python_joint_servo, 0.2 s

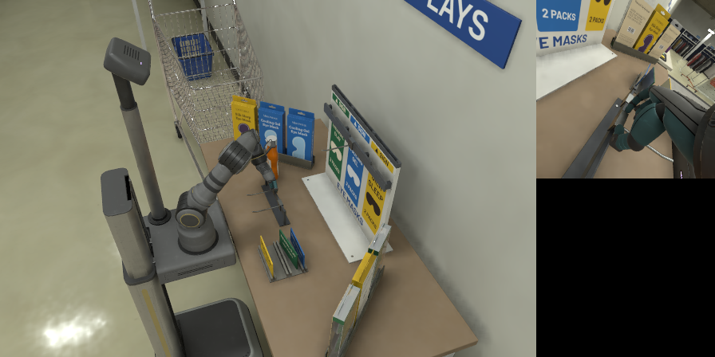R joints 19 36 70 115 118 -91 -9, 395 128 97, 24 1 -97, 1 -100 0, 16, tips 14 19 91, 15 58 92, 5 38 54. Torso joints 577. Base. Camera 10 -1111 1344, 21 70 -68, 95 -30 -3
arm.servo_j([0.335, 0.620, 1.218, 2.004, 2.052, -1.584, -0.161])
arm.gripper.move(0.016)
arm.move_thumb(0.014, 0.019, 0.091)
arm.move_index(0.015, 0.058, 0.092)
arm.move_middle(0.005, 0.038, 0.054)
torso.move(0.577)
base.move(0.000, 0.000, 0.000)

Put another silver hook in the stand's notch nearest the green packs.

arm.servo_j([0.351, 0.574, 1.262, 1.992, 2.095, -1.611, -0.179])
arm.gripper.move(0.001)
arm.move_thumb(0.014, 0.022, 0.089)
arm.move_index(0.016, 0.052, 0.089)
